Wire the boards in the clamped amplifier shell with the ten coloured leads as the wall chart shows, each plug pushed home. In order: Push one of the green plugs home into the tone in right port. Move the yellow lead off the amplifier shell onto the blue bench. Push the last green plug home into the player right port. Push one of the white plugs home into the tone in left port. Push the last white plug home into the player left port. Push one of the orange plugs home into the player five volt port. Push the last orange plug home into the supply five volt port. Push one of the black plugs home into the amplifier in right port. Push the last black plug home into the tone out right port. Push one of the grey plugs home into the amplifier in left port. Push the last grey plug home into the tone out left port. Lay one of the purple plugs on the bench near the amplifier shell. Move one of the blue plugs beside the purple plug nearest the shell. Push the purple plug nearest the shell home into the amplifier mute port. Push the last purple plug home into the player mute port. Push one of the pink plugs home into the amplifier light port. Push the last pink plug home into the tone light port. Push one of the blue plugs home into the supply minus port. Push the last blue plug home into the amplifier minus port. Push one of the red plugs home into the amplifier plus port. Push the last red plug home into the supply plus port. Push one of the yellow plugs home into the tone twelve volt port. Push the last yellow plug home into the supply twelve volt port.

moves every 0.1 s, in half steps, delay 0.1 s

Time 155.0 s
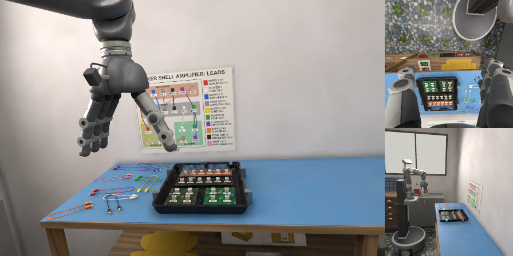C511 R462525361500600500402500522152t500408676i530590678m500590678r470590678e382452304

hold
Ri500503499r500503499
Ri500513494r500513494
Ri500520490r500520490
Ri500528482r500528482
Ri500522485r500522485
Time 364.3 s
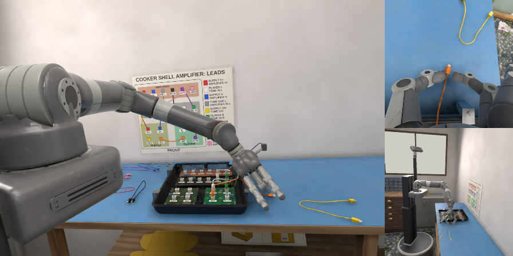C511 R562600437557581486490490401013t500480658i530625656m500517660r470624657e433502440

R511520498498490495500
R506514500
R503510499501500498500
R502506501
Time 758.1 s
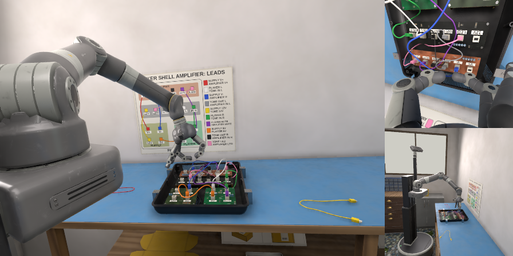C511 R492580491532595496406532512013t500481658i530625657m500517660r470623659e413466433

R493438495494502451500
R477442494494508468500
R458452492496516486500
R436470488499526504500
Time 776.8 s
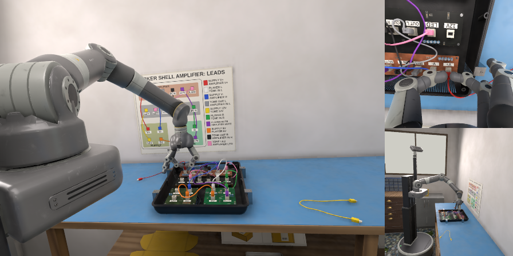C511 R480593494500600500401500513004t500485659i530595676m500512661r470594676e419472436

R500516494t500518488m500472481
R499518497
R499522497r500499500
R499522497
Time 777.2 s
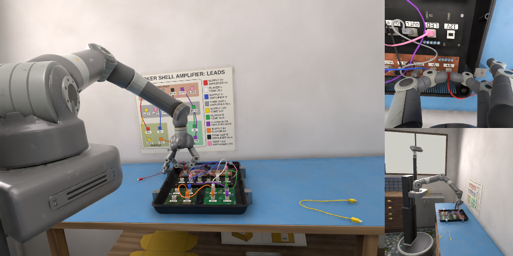C511 R480594494501600500401500512004t500485659i530595676m500512661r470595676e419472436

R501518498
hold
hold
R500506500
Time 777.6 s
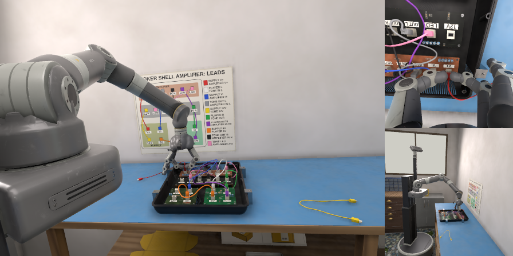C511 R480595494501600500401501512004t500485659i530595676m500512661r470594676e419473436

R500498500500500500500m500472481
R500498500500500500500t500513491i500508496m500479486r500508496
R500498500t500504496i500520489m500493494r500517491
Rt500497499i500522487m500504498r500522487
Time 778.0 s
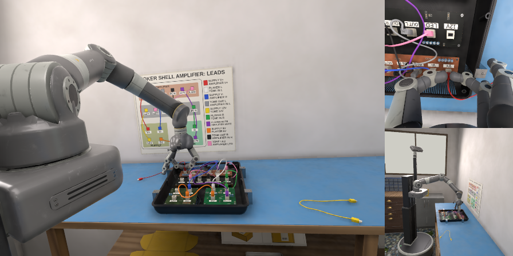C511 R480594494501600500401501513004t500485659i530598674m500512661r470598674e419472436

Rt500496499i500520487m500505499r500518489
Rt500495500i500514489m500506500r500513490
Rt500496500m500504501r500510492
Rt500497500m500501500
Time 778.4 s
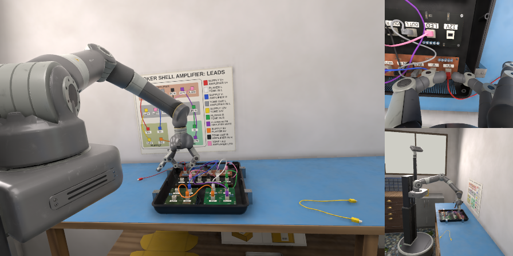C511 R480594494501600500401501513010t500482658i530621661m500516660r470618662e419472436

hold
R501496503499500502500t500498500
R502490505501500504500
R502492507500500506500t500499501
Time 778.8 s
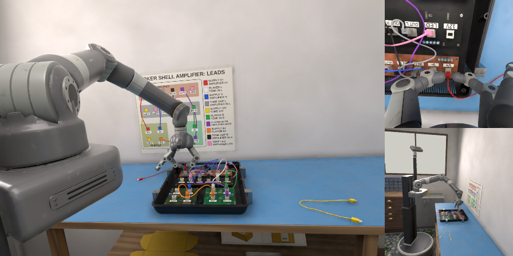C511 R480593494500600500401500513014t500480657i530625657m500517660r470624657e419472436

R502494507500500506500
Rt500501501
hold
hold
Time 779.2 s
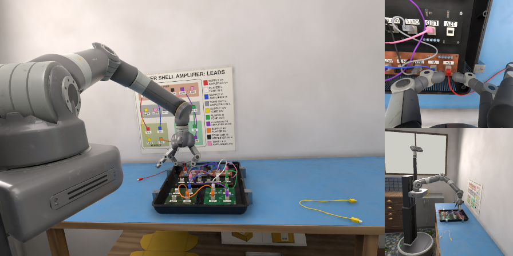C511 R480592495497600500401497513014t500480658i530625657m500517660r470624657e422472436

Rt500505500m500495500
hold
Rt500505499m500495500
Rt500504500m500495500
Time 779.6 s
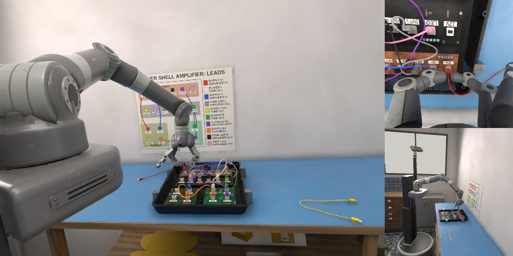C511 R480592495497600500401497513007t500484658i530625657m500513660r470624657e422472436

Rt500504500m500495500
Rt500504500m500495500
Rt500504500
Rt500504500m500495500
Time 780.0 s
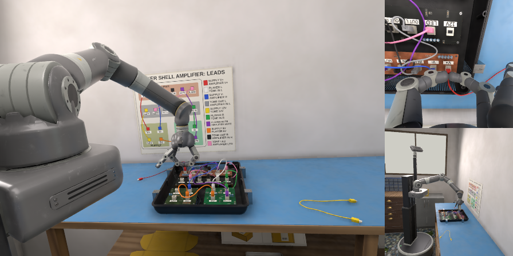C511 R480592495497600500401497513000t500487658i530625657m500509660r470624657e422472436

Rt500505500m500495500
Rt500505499m500494499
Rt500504497i500499501m500493496r500499501
Rt500511492i500494505m500483488r500494505
Rt500517488i500493506m500474481r500493506
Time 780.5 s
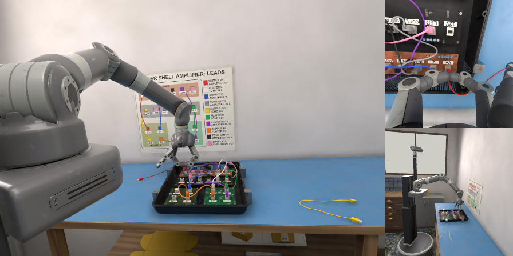C511 R480592495497600500401497513000t500489659i530625657m500508661r470624657e422471436

Rt500518487i500493506m500472479r500492506
R500502500i500492506m500473480r500492506
R500506500i500492506r500492506
R500510500i500492506r500492505
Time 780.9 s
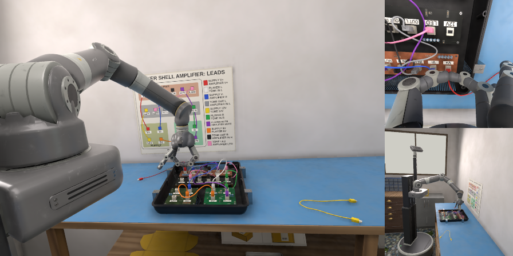C511 R480592495497600500401497513000t500490659i530615665m500507661r470615665e422472436

R500510500i500492505r500492505
R498512499i500492505r500492505
R498514499i500493504r500492505
R498516499i500492504r500492505
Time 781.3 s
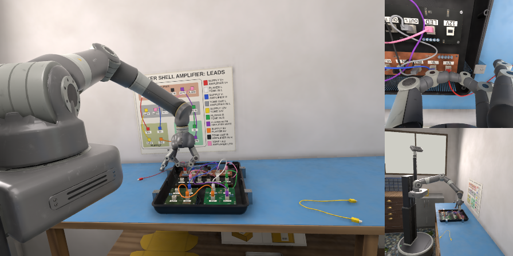C511 R480593496497600501401497513000t500490658i530606671m500507660r470605671e422472436

R498518499r500492504
R498518499i500494503
R498518499i500494502
Ri500495502r500497501
